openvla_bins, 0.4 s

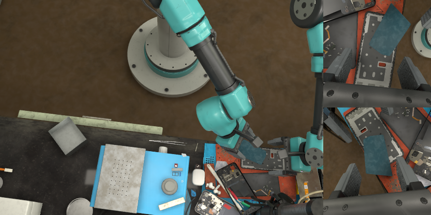R 252 115 1039, 58 53 62, -47 84 -28, 66. L 351 157 1043, -59 23 77, 8 -94 34, 85. Camera 1838, 0 -33 -94

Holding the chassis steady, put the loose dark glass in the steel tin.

130 129 130 128 128 128 179 129 131 134 129 127 127 174
